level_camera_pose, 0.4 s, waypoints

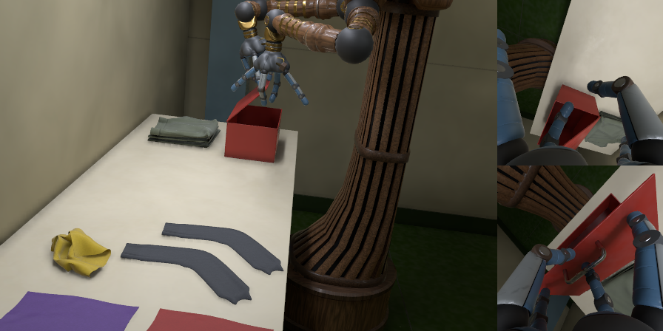R 99 425 2228, 35 94 -4, -93 35 11, 24, tips 0 -26 179, 115 0 177, 0 17 183, -115 0 177. L 114 440 1907, 1 100 1, -45 1 -89, 45, tips 0 32 179, 146 0 158, 0 -32 179, -146 0 158. Base. Camera 739, 3 35 94, 100 -9 0
R525606807535594496407535511024t500500500i500500500m500500500r500500500 L528610727501600501455501411045t500500500i500500500m500500500r500500500 B500500500

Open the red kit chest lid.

R515602808539592496409540510009t500519492m500455467
